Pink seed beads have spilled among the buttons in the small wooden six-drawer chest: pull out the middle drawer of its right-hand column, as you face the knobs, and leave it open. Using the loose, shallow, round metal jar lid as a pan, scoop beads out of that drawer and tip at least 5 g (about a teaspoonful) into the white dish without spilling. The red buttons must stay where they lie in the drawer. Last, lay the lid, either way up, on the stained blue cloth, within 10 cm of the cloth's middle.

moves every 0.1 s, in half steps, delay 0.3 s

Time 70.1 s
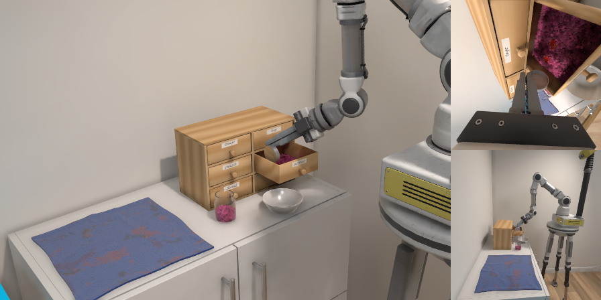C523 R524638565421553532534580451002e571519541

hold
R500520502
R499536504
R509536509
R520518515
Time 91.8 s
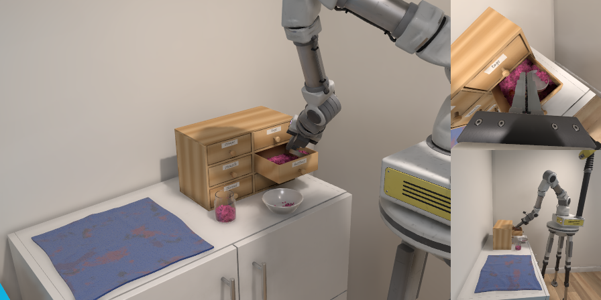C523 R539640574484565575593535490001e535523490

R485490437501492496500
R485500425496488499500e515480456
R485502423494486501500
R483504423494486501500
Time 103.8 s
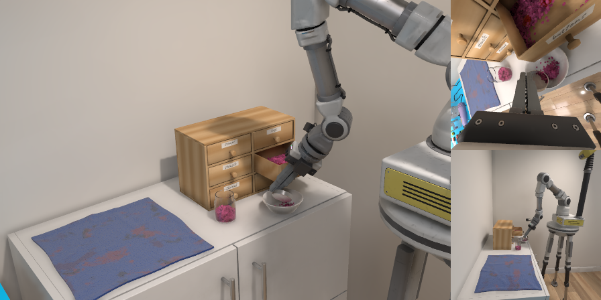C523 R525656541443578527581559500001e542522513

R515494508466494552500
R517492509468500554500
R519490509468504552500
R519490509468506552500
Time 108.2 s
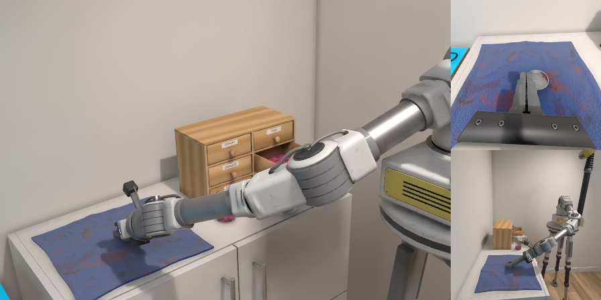C523 R431667513448552568583511555001e536599440

R502502502
hold
hold
R502502502
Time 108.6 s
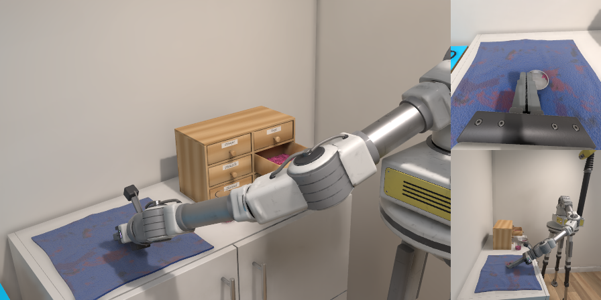C523 R431668513448552568583511555001e536600441

hold
hold
hold
hold
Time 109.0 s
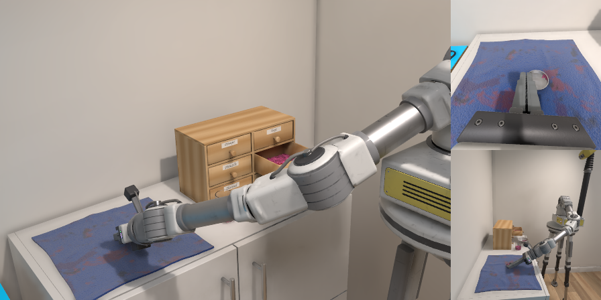C523 R431668513448552568583511555001e537600441

R500500500500500500515
hold
hold
hold
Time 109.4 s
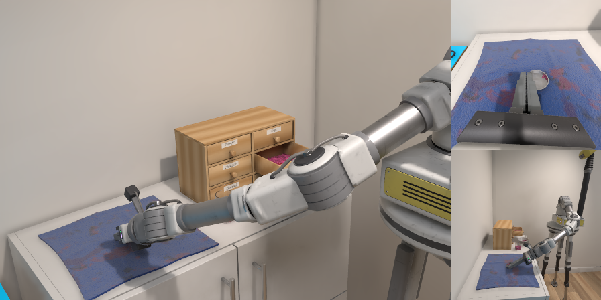C523 R431668513448552568583511555003e537600441

R500494498
R505472495
R508450487500500500522
R511440479
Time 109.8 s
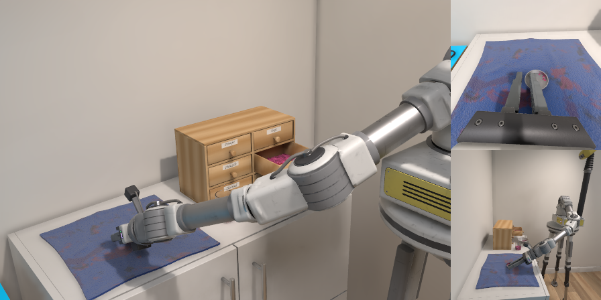C523 R431668513448552568583511555016e537600441

R515444478500500500540
R518448476500500500527
R520448477500502500534
R520450475
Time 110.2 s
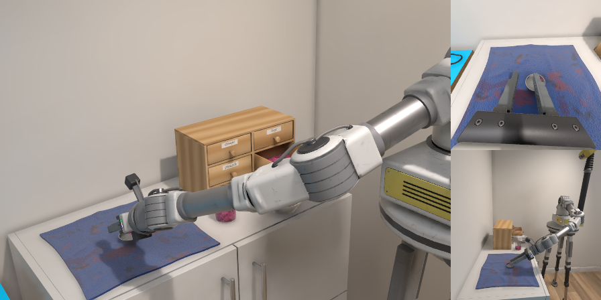C523 R433658510448552568583511555046e537591433

R517456478
R510474485
R505492497500500498500
hold
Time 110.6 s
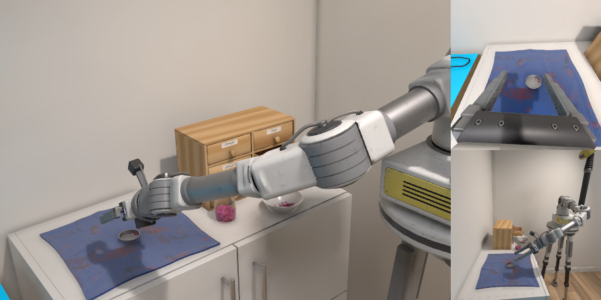C523 R437648505448552568583511555080e540582425

hold
hold
hold
hold
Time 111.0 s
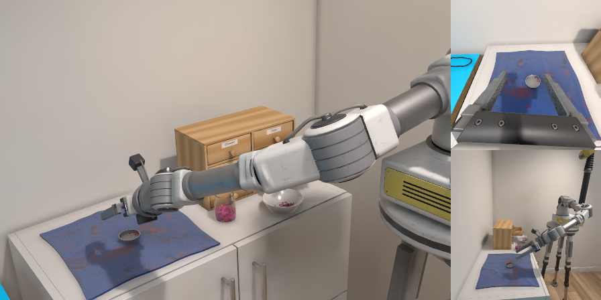C523 R438647505448552568583510555080e540580424

R498498500
hold
R498498500
hold
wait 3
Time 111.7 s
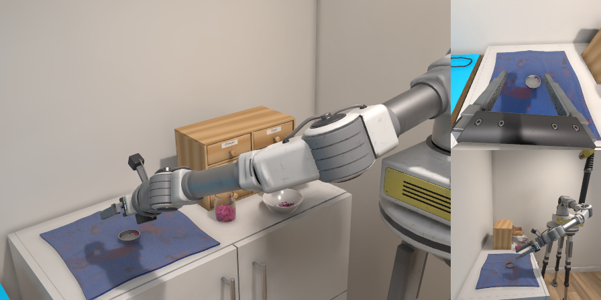C523 R437647504448552568583510555080e540580424

hold
hold
hold
hold
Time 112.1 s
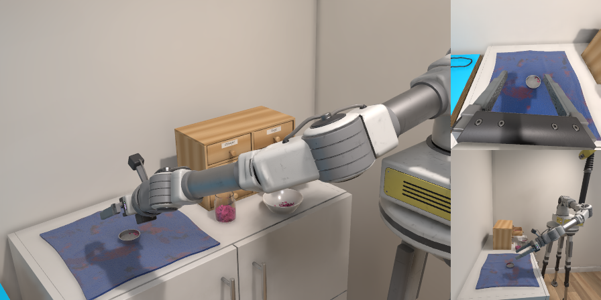C523 R437647504448552568583510555080e540580424

hold
hold
hold
hold
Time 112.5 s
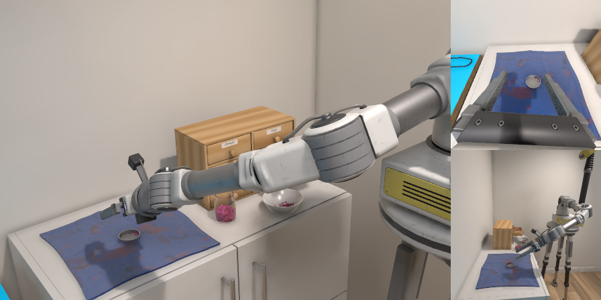C523 R437647504448552568583510555080e540580424

done
